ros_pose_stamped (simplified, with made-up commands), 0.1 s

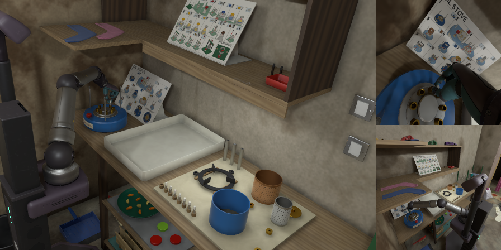R 580 511 132, 0 0 -100, 100 9 0, 0, tips 16 36 124, 16 54 126, 6 45 63, -11 43 56, -22 42 51. Base. Camera -363 -1188 1008, 61 64 -46, 75 -65 9
pose: {position: {x: 0.5803, y: 0.5111, z: 0.1318}, orientation: {x: 0.673, y: 0.740, z: 0.001, w: 0.001}}
gripper: {position: 0.0000}
thumb: {thumb_x: 0.0158, thumb_y: 0.0361, thumb_z: 0.1243}
index: {index_x: 0.0165, index_y: 0.0542, index_z: 0.1256}
middle: {middle_x: 0.0064, middle_y: 0.0450, middle_z: 0.0628}
ring: {ring_x: -0.0105, ring_y: 0.0430, ring_z: 0.0558}
little: {little_x: -0.0220, little_y: 0.0415, little_z: 0.0511}
base: {forward: 0.0000, left: 0.0000, turn_left: 0.000}

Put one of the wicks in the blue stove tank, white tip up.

pose: {position: {x: 0.5798, y: 0.5110, z: 0.1301}, orientation: {x: 0.673, y: 0.740, z: 0.002, w: 0.001}}
gripper: {position: 0.0002}
thumb: {thumb_x: 0.0170, thumb_y: 0.0478, thumb_z: 0.1204}
index: {index_x: 0.0180, index_y: 0.0442, index_z: 0.1220}
middle: {middle_x: 0.0063, middle_y: 0.0449, middle_z: 0.0626}
ring: {ring_x: -0.0103, ring_y: 0.0425, ring_z: 0.0560}
little: {little_x: -0.0213, little_y: 0.0407, little_z: 0.0514}
base: {forward: -0.0001, left: 0.0001, turn_left: 0.000}
